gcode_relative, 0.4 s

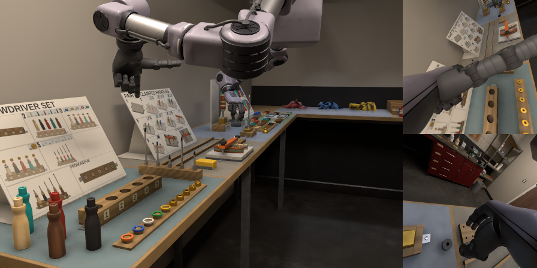R 224 -569 963, 1 1 -100, -64 77 0, 42, tips 15 18 124, 23 75 125, 5 75 126, -11 40 66, -27 38 60. L 390 329 1122, -9 15 -99, -49 85 17, 76, tips 122 -1 32, 30 -143 97, 5 -40 64, -11 -38 59, -27 -36 55. Base. Camera 31 1193 1196, 21 -96 -18, -98 -21 0

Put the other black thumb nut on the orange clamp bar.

T1 G91 G1 X-4.9 Y-12.2 Z-44.3 A-0.1 B0.2 C4.1 S42.1
